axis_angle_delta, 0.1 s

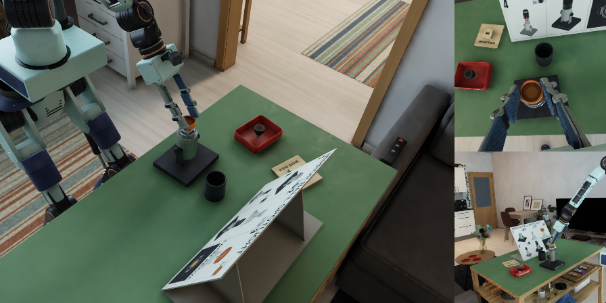R 484 106 945, 52 8 -85, 15 -99 0, 41. Base. Camera 1016 -513 1670, -37 58 -72, 79 61 9

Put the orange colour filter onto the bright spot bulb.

position: 0.0 0.0 -0.2; rotation: 0.00 0.00 1.00 0.5; gripper: 6.0
base: 0.0 0.0 0.0
